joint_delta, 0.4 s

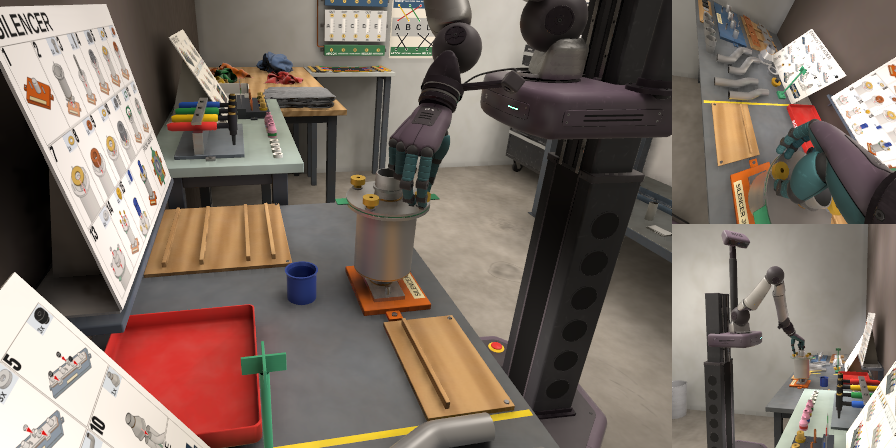R joints 20 51 56 133 -139 29 100, 363 235 200, -1 0 -100, 66 75 -1, 33, tips 6 20 124, 24 68 125, 6 68 125, -10 40 66, -21 39 59. Torso joints 783. Base. Camera 599 895 469, -13 -90 -42, -99 14 2

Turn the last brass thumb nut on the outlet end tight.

R567488484497462441483495t510506500i500500500m500500500r500500500l500500500 B500500501
